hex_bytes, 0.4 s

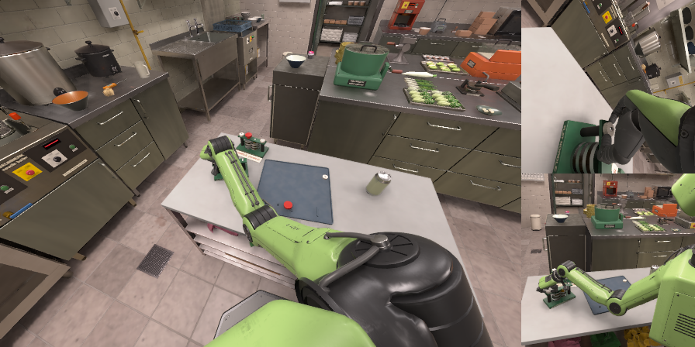R -199 556 559, 18 89 41, -91 0 41, 11, tips 17 28 107, 17 66 108, 7 43 74, -10 40 66. Head -28 49. Camera 634, 0 75 66, 100 0 0

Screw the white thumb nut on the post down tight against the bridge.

8087F780582683F839EBF8008198018087CD7EE800800800800800800800800
